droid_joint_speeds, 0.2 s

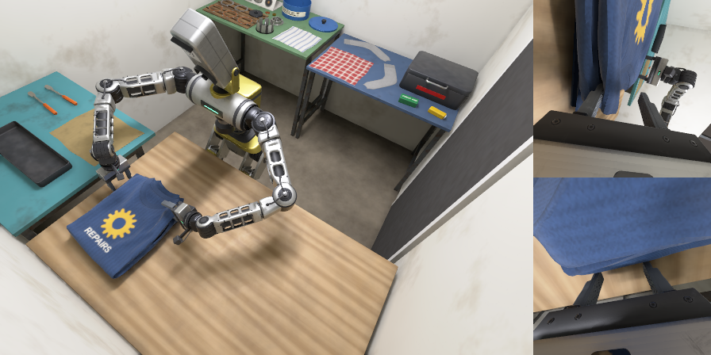R joints 90 37 -99 87 90 -81 -41, 498 -181 813, 0 -1 -100, 100 1 0, 70. L joints 65 53 -78 90 143 -51 7, 477 100 865, 4 -93 -37, 1 -37 93, 60. Torso joints 315. Base. Camera 749 663 1841, -52 -30 -80, -59 81 8

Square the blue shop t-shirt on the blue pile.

[0.00, 0.00, 0.00, 0.00, 0.00, 0.00, 0.00, 0.37, -0.01, 0.00, 0.00, 0.00, 0.00, 0.00, -0.01, 0.45, 0.000, 0.000, 0.000, 0.00]
